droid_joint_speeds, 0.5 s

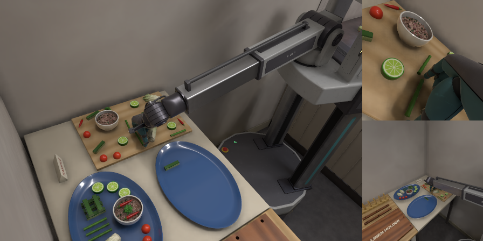R joints -17 78 290 -35 -81 98, 811 128 34, -1 3 -100, 28 -96 -3, 54, tips 14 -2 122, 15 96 121, 6 36 87, -9 31 78, -18 32 70. Torso joints 702. Base. Camera 922 887 879, -25 -67 -70, -96 26 9

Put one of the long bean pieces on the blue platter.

[0.00, -0.02, 0.000, -0.01, 0.02, 0.02, 0.46, 0.000, 0.006, 0.000, 0.000, -0.007, 0.001, 0.000, 0.000, 0.000, 0.000, 0.000, 0.000, 0.000, 0.000, 0.000, 0.000, 0.000, 0.000, 0.000]
